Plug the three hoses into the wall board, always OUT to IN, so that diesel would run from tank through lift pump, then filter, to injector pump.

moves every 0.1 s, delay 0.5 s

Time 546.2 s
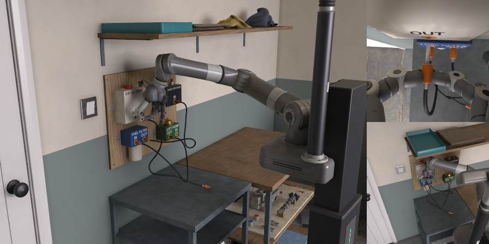C515 R454612667461592508555516582009t500482657i530593677m500514661r470594677e569576697

R498500502
hold
hold
hold
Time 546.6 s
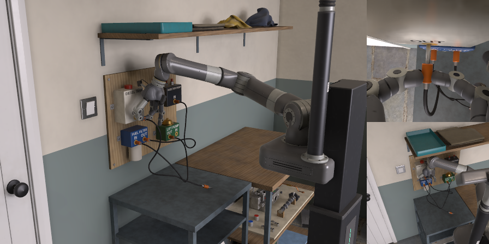C515 R452612668460591507554518582009t500482657i530594677m500514661r470594677e568576697

hold
R497499502t500508496i500501500m500486491r500500499
R495499504m500485491
R494500504m500484491
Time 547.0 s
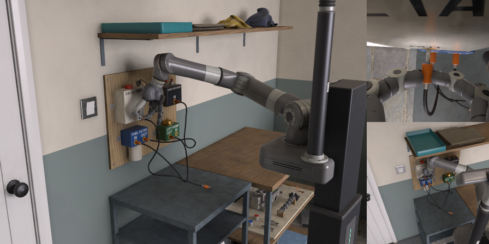C515 R451612669460591507554518582009t500482657i530594677m500514661r470594677e568576697

R494500505t500510495m500481489
Rt500512494m500479487r500501500
R497501502t500514493m500476484
Rt500516492m500474482
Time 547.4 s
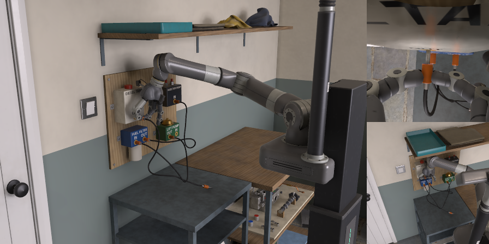C515 R450611670460591507554518582009t500482657i530594676m500514661r470594677e567576696

Rt500517490m500471479
Rt500518489m500470478
hold
Rt500516491m500472481
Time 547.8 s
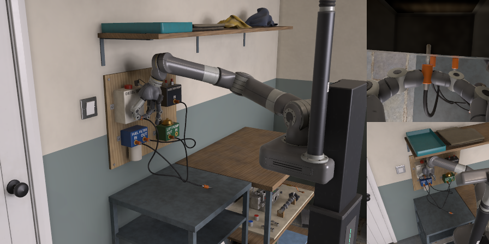C515 R449611671460591507554518582008t500482657i530595676m500514660r470595676e566576696

R499500501t500507496m500486492
R500499500t500499500m500499500
R500499500499500501500t500498500m500501500
Rt500497500m500502500e499506501
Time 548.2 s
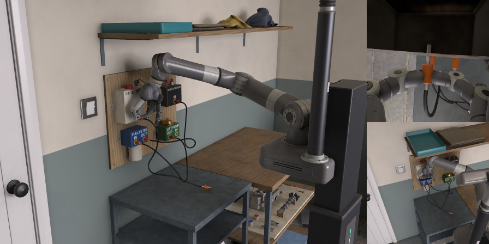C515 R449611671460591507554518582008t500483657i530595676m500514660r470595676e566576696

R502500499501500501500t500497499m500503499
R503501498502501502500
R505502497503502505500t500498500
R506503496504503507500t500500501i500515492m500502500r500514492
R506503496504503506500i500517491r500517491
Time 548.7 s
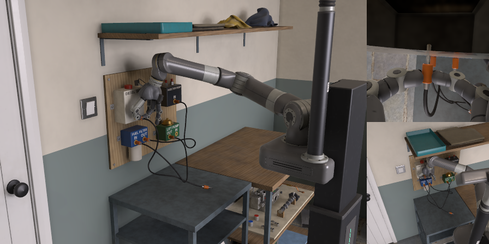C515 R449611671459591506554518582011t500481657i530595676m500515661r470595676e567577696

R505502497504502504500i500517490r500517490
R503501498502501502500i500515489r500515490
Ri500513490r500513490
Ri500510492r500510492
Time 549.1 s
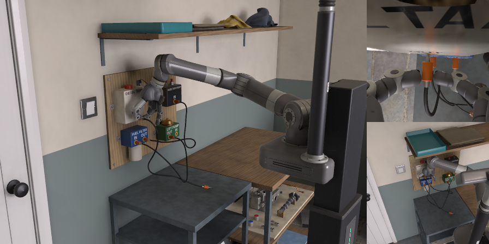C515 R450612670456589510555518582016t500478656i530595676m500518660r470595676e569578698

hold
Rt500501501i500503498m500498500r500503497
Rt500505501m500494500
Rr500501499
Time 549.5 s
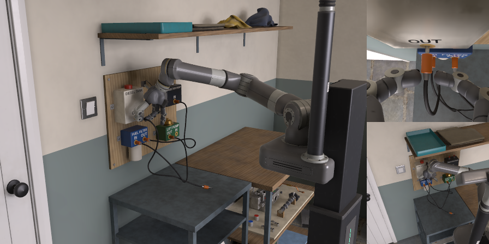C515 R452612669450585516556518581017t500478657i530614666m500519661r470614665e572579700

Rt500505500m500494500
Rt500499500m500494500
R500500501m500494499
Rt500505497i500500499m500492495r500498502
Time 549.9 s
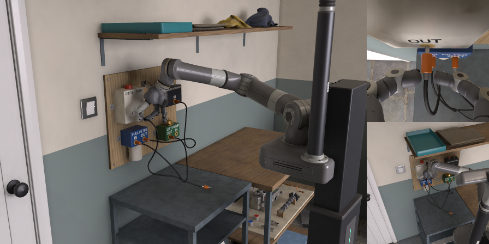C515 R452612669450585515556518581016t500479658i530625657m500519660r470624657e572579700

Rt500514492i500497502m500482487r500494505
Rt500521487i500494505m500472478r500493506
Rt500521487i500494505m500471477r500492506
Rt500519488i500495504m500471479r500492506
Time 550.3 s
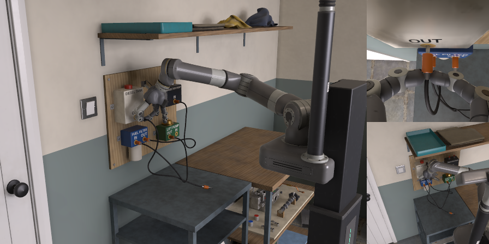C515 R452612669450585515556518581007t500482659i530623658m500513661r470625657e572579699

Rt500516491i500494504m500475483r500492506
Rt500513493i500492505m500479487r500492505
Rt500510495m500484491r500492505
Rt500509496i500494503m500485492r500492505
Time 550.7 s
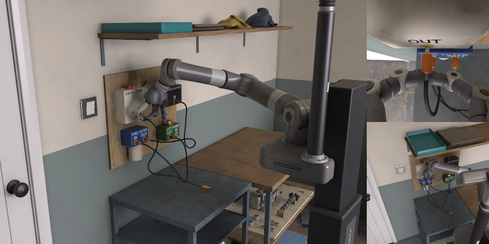C515 R452613669450585515556518581003t500484657i530616664m500510659r470620661e572579700

R499499502t500509495i500495503r500492505
R496500503t500510495i500495503r500492505
R494500505t500511494i500496502m500482490r500492504
R492500507t500513493i500498501m500479487
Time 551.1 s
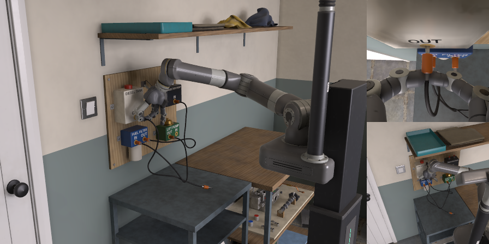C515 R452613669450585515556518581002t500485657i530608670m500510659r470611668e572579699

R491500508t500515491m500476484e494505498
R489501509t500517490i500499500m500473482r500498501
R487501511t500519488m500471479
R487500511t500520488m500469478
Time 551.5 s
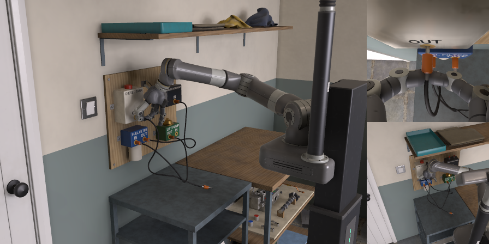C515 R452612669450585515556518581003t500484658i530602674m500511660r470601673e572579699

R491500508i500497501
hold
Ri500497501
hold
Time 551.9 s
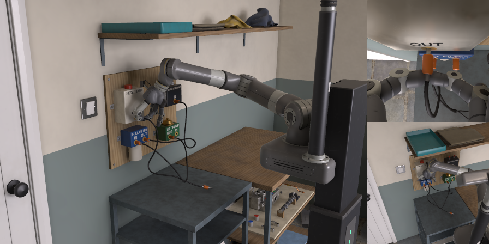C515 R450612669450585515556518581002t500485657i530599675m500511659r470596676e571580699

hold
R494499507
R496499506
R499499504
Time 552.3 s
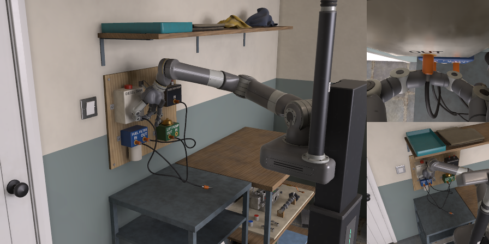C515 R449613670450585515556518581002t500485656i530595676m500511659r470595676e570580698

R501499503
R502499501500500500500
R504499500
R504499499
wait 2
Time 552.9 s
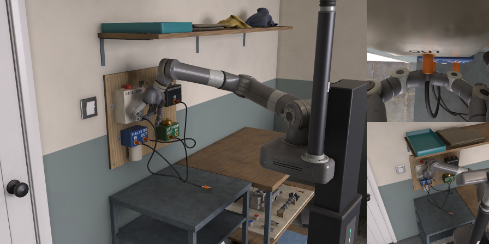C515 R449613670450585516556518581002t500485657i530595676m500511659r470595676e571580699

R501499500
hold
hold
hold
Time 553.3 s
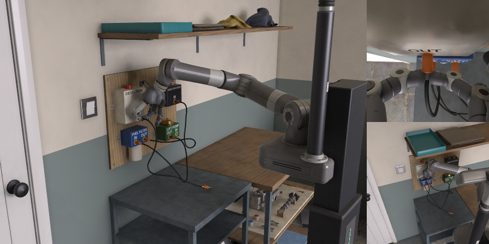C515 R449613670450585516556518581002t500485657i530595676m500510660r470595676e571579699

R501500500
hold
hold
hold
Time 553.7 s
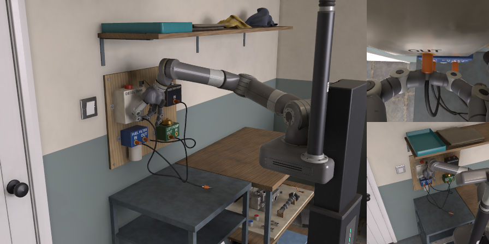C515 R449613670450585516556518581002t500485657i530595676m500510660r470595676e571579699

Rt500520487m500469477
Rt500516490i500506497m500475482r500505497
Rt500504496i500518490m500492493r500517491
Rt500493500i500520489m500508499r500517491
Rt500491501i500521486m500512500r500520487
Rt500491502i500515489m500513501r500513490
R500499500t500495501i500510492m500507501r500510492
Rt500498500m500502500r500507494
Rt500500499m500499500
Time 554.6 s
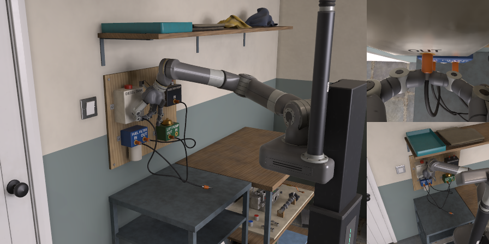C515 R449613670450585516556518581004t500484657i530605671m500511660r470605671e571579699

R504498498
R509495496t500501500
R515489493500501500500
R520485490500503500500e512484502
